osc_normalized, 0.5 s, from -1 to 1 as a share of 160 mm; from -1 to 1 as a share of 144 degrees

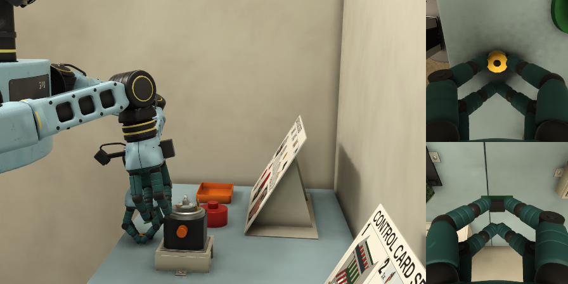R 463 -239 201, 20 0 -98, -4 100 -1, 12, tips 19 -13 130, 19 15 130, -19 5 130, -19 -5 130. L 342 107 14, -1 1 -100, 100 9 -1, 17, tips 19 17 131, 19 -17 131, -19 -6 128, -19 6 127. Base. Camera 693 -1187 513, -13 97 -19, 99 14 1

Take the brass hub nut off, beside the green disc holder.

[0.000, 0.000, 0.000, 0.000, 0.000, 0.000, 1.00, 0.000, 0.000, 0.000, 0.000, 0.000, 0.000, 0.000, 0.000, 0.000, 0.000, 0.000, 0.000, 0.001, -0.001, 0.068, 0.000, 0.000, 0.000, 0.43, 0.000, 0.131, 0.026, 0.000, -0.178, 0.050, 0.000, -0.135, 0.040, 0.000, 0.129, 0.040, 0.000, 0.000, 0.000]
